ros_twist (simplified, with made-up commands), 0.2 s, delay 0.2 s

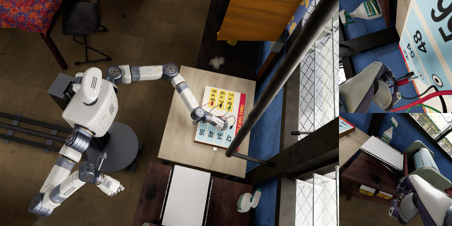R 350 -351 292, 0 0 -100, 99 -10 0, 6, tips 17 32 107, 18 63 108, 6 43 74, -10 40 66, -21 39 60. L 805 286 119, 61 68 -41, -75 67 0, 0, tips 17 -37 106, 19 -54 108, 7 -44 65, -10 -43 57, -22 -42 52. Base. Camera 644 -440 1682, -12 38 -92, 93 36 3

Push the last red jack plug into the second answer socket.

right_twist: {linear: {x: 0.000, y: 0.000, z: 0.000}, angular: {x: 0.00, y: 0.00, z: 0.00}}
right_gripper: {position: 0.007}
right_thumb: {thumb_x: 0.000, thumb_y: 0.000, thumb_z: 0.000}
right_index: {index_x: 0.000, index_y: 0.000, index_z: 0.000}
right_middle: {middle_x: 0.000, middle_y: 0.000, middle_z: 0.000}
right_ring: {ring_x: 0.000, ring_y: 0.000, ring_z: 0.000}
right_little: {little_x: 0.000, little_y: 0.000, little_z: 0.000}
left_twist: {linear: {x: 0.001, y: 0.000, z: -0.015}, angular: {x: 0.00, y: 0.00, z: 0.00}}
left_gripper: {position: 0.000}
left_thumb: {thumb_x: 0.000, thumb_y: 0.000, thumb_z: 0.000}
left_index: {index_x: 0.000, index_y: 0.000, index_z: 0.000}
left_middle: {middle_x: 0.000, middle_y: 0.000, middle_z: 0.000}
left_ring: {ring_x: 0.000, ring_y: 0.000, ring_z: 0.000}
left_little: {little_x: 0.000, little_y: 0.000, little_z: 0.000}
cmd_vel: {linear: {x: 0.000, y: 0.000}, angular: {z: 0.00}}
